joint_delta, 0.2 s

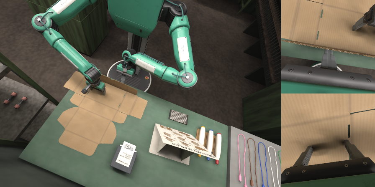R joints 73 24 -98 94 -108 76 -107, 548 -60 15, 1 0 -100, 1 -100 0, 90. L joints 74 31 -106 130 37 -88 107, 433 81 74, 45 0 -89, 1 -100 0, 0. Torso joints 651. Base. Camera 866 256 864, -46 -3 -89, -35 92 15

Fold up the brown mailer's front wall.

R493496493492493495496501 L510508514444538548449500 T499 B500500500
